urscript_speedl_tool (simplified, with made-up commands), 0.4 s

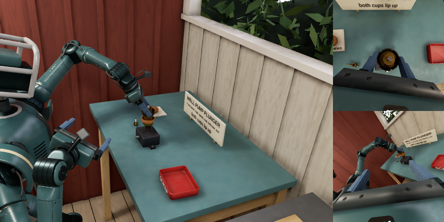R -202 475 761, 21 7 98, 90 38 -22, 110. L -47 594 1149, 56 83 6, 10 1 -99, 56. Base. Camera 748, 2 46 89, 100 -5 0

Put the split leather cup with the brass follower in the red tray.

right: speedl(in_tool([0.000, 0.000, 0.000, 0.00, 0.00, 0.00]), a=5)
right: rq_move(0)
left: speedl(in_tool([0.067, 0.007, -0.099, -0.01, 0.00, 0.02]), a=5)
left: rq_move(143)
set_base([0.000, 0.000, 0.000])
